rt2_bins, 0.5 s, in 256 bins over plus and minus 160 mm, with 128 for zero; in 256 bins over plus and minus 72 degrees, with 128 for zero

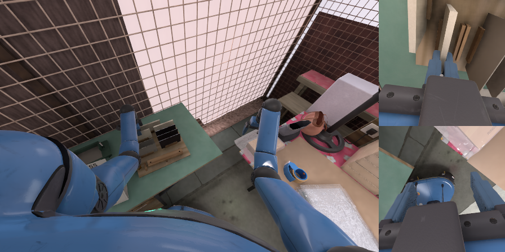R 617 -234 226, 0 0 -100, 0 -100 0, 94. L 528 479 105, -1 0 -100, -77 -64 1, 8. Base. Camera 102 18 903, 57 14 -81, 24 -97 0

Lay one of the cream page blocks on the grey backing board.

0 128 128 128 128 128 128 0 128 128 173 128 128 128 253 128 128 128
